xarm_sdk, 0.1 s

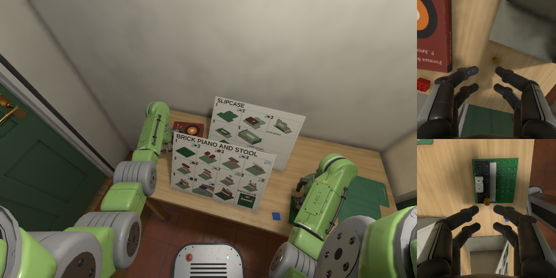R 337 -388 122, 0 -2 -100, -94 34 -1, 25, tips 19 -21 146, 18 20 147, -18 20 146, -18 -20 146. L 603 204 84, -1 0 -100, -100 -3 1, 29, tips 19 23 147, 18 -22 146, -18 -22 146, -18 22 146. Base. Head 0 55. Camera 104 0 865, 57 0 -82, 0 -100 0
right.set_servo_cartesian([337.4, -388.0, 121.7, -179.6, -1.0, -109.7])
right.set_gripper_position(169)
right.move_thumb(18.5, -20.7, 146.3)
right.move_index(18.4, 20.4, 146.9)
right.move_middle(-18.4, 20.0, 146.2)
right.move_ring(-18.4, -19.9, 146.3)
left.set_servo_cartesian([602.8, 203.7, 84.0, 179.5, 0.0, -88.5])
left.set_gripper_position(193)
left.move_thumb(18.5, 22.6, 146.7)
left.move_index(18.4, -22.1, 146.4)
left.move_middle(-18.4, -22.5, 146.3)
left.move_ring(-18.4, 22.4, 146.3)
base.move(0.0, 0.0, 0.0)
head.move(0.0, 55.0)

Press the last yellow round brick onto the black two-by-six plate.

right.set_servo_cartesian([337.2, -388.0, 121.8, -179.6, -1.0, -109.7])
right.set_gripper_position(168)
right.move_thumb(18.5, -20.5, 146.3)
right.move_index(18.4, 20.3, 146.9)
right.move_middle(-18.4, 19.6, 146.0)
right.move_ring(-18.4, -19.5, 146.2)
left.set_servo_cartesian([602.9, 203.7, 80.7, 179.9, 0.0, -88.5])
left.set_gripper_position(196)
left.move_thumb(18.5, 22.8, 146.8)
left.move_index(18.4, -22.4, 146.4)
left.move_middle(-18.4, -22.8, 146.2)
left.move_ring(-18.4, 22.7, 146.4)
head.move(0.1, 55.0)
